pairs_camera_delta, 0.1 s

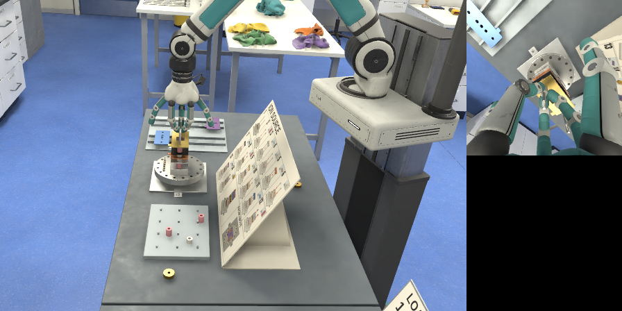R -157 -87 1392, -8 86 50, 6 50 -86, 9, tips 0 -12 146, 90 -29 145, 7 10 146, -8 11 146, -89 -29 145. Base. Camera 793, 8 -86 -50

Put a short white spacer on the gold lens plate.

position x=+0 y=+6 z=+3 rotation rx=+0.0 ry=+0.0 rz=+0.1 grip=-9 thumb thumb_x=+0 thumb_y=+1 thumb_z=-1 index index_x=+0 index_y=+0 index_z=+0 middle middle_x=-1 middle_y=+0 middle_z=-1 ring ring_x=+1 ring_y=-1 ring_z=-1 little little_x=-1 little_y=+0 little_z=+0 | base forward=+0 left=+0 turn_left=+0.0
